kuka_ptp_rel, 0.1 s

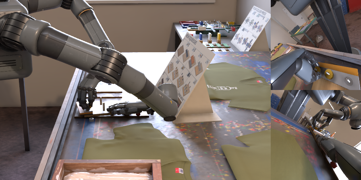R joints 60 46 -95 61 -29 74 54, 480 -103 -23, -18 27 -95, -54 78 32, 28, tips 58 103 74, 33 143 96, 6 153 102, -22 144 97. L joints 93 42 -115 102 -37 46 76, 342 -23 53, 0 0 -100, 79 61 0, 16, tips 17 -31 123, 25 -63 124, 6 -62 124, -13 -40 64. Torso joints 691. Base. Camera -84 -1615 657, 35 88 -32, 93 -37 0

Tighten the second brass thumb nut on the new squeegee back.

R: PTP_REL {A1 0.01, A2 -0.05, A3 -0.01, A4 -0.08, A5 0.01, A6 0.03, A7 0.00}
R: GRIP(27.1)
L: PTP_REL {A1 0.59, A2 -3.81, A3 0.56, A4 -3.69, A5 -1.40, A6 6.74, A7 -6.29}
L: GRIP(0.3)
L: SET_ring({ring_x 0.0, ring_y 0.0, ring_z -0.9})
